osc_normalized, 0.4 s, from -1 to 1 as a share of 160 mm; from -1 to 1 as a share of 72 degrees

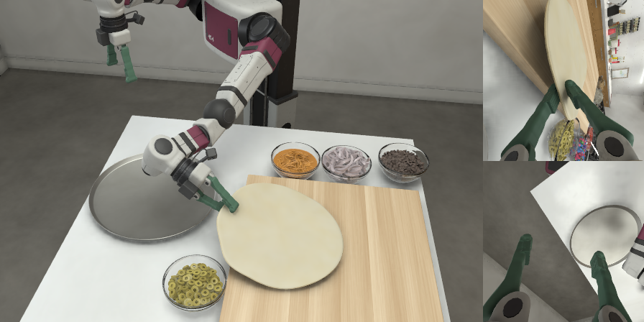R 496 83 1184, 0 0 -100, 0 100 0, 100. L 474 547 1019, -40 76 -51, -24 45 86, 7. Camera 952 1220 1850, -46 -61 -64, -80 60 0

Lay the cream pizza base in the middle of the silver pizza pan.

[-0.004, -0.001, 0.259, 0.000, 0.000, 0.000, -1.00, 0.003, 0.002, 0.257, 0.000, 0.000, 0.000, 0.88]
